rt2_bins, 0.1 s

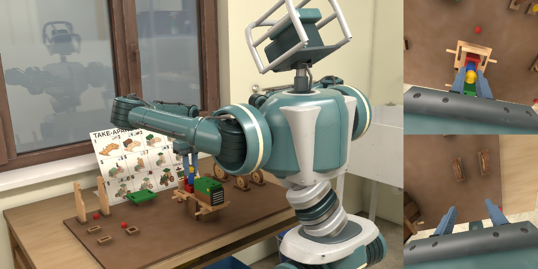R 378 -170 164, 0 0 -100, 1 -100 0, 62. L 423 115 160, 0 1 -100, 1 -100 -1, 22. Base. Camera -710 852 640, 79 -55 -25, -58 -81 -4

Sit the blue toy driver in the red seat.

0 128 128 128 128 128 128 110 128 128 126 127 128 128 227 128 128 128
